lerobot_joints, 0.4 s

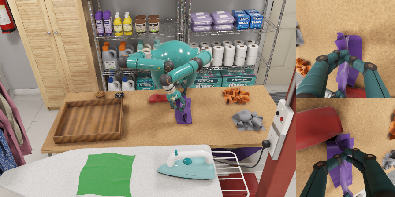R joints 138 55 -84 110 113 -64 -5, 445 42 84, 1 38 -92, 4 92 38, 0, tips 0 -5 142, 12 4 144, -12 6 145. L joints 141 17 -99 36 -77 108 -48, 616 23 87, 1 40 -92, -3 -92 -40, 0, tips 0 3 141, 12 -1 142, -12 -8 146. Torso joints 332. Base. Camera 1912 -62 1102, -81 -7 -58, -5 100 -5
{"right_j1.pos": 137.6, "right_j2.pos": 55.2, "right_j3.pos": -83.6, "right_j4.pos": 109.5, "right_j5.pos": 113.4, "right_j6.pos": -64.0, "right_j7.pos": -5.2, "right_grip.pos": 0, "right_thumb_x.pos": 0.0, "right_thumb_y.pos": -4.8, "right_thumb_z.pos": 142.4, "right_index_x.pos": 11.5, "right_index_y.pos": 4.4, "right_index_z.pos": 144.0, "right_middle_x.pos": -11.5, "right_middle_y.pos": 6.4, "right_middle_z.pos": 145.1, "left_j1.pos": 140.9, "left_j2.pos": 16.7, "left_j3.pos": -98.6, "left_j4.pos": 35.6, "left_j5.pos": -77.4, "left_j6.pos": 107.7, "left_j7.pos": -48.3, "left_grip.pos": 0, "left_thumb_x.pos": 0.0, "left_thumb_y.pos": 2.8, "left_thumb_z.pos": 141.4, "left_index_x.pos": 11.5, "left_index_y.pos": -1.2, "left_index_z.pos": 142.4, "left_middle_x.pos": -11.5, "left_middle_y.pos": -8.1, "left_middle_z.pos": 145.6, "t1.pos": 332.1, "forward.pos": 0.0, "left.pos": 0.0, "turn_left.pos": 0.0}

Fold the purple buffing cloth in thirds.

{"right_j1.pos": 136.8, "right_j2.pos": 56.2, "right_j3.pos": -83.5, "right_j4.pos": 110.5, "right_j5.pos": 113.1, "right_j6.pos": -63.2, "right_j7.pos": -5.5, "right_grip.pos": 0, "right_thumb_x.pos": 0.0, "right_thumb_y.pos": 11.3, "right_thumb_z.pos": 133.3, "right_index_x.pos": 11.5, "right_index_y.pos": -7.2, "right_index_z.pos": 138.2, "right_middle_x.pos": -11.5, "right_middle_y.pos": -6.7, "right_middle_z.pos": 138.4, "left_j1.pos": 140.7, "left_j2.pos": 14.6, "left_j3.pos": -99.1, "left_j4.pos": 32.8, "left_j5.pos": -77.9, "left_j6.pos": 108.3, "left_j7.pos": -49.2, "left_grip.pos": 0, "left_thumb_x.pos": 0.0, "left_thumb_y.pos": -9.4, "left_thumb_z.pos": 134.2, "left_index_x.pos": 11.5, "left_index_y.pos": 6.2, "left_index_z.pos": 138.7, "left_middle_x.pos": -11.5, "left_middle_y.pos": 7.6, "left_middle_z.pos": 137.9, "t1.pos": 332.2, "forward.pos": 0.0, "left.pos": -0.2, "turn_left.pos": 0.0}
